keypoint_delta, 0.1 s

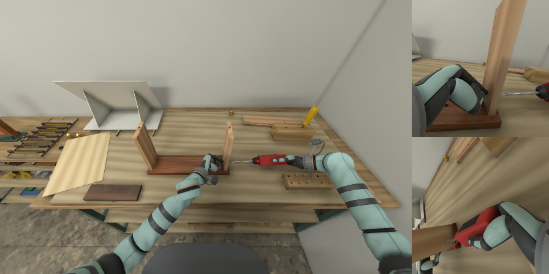R 275 501 344, -100 8 1, 7 79 61, 35, tips 11 16 104, 18 63 105, 5 64 105. L 66 513 343, 79 52 32, 25 21 -95, 0, tips 18 -37 68, 14 -40 105, 5 -36 62. Base. Head 0 42. Camera 582, 0 72 69, 100 0 0

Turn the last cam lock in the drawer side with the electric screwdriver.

R498503499501511510499488492t506544478i499467486m500481493 L500500500t500500500i500500500m500500500 B500500500
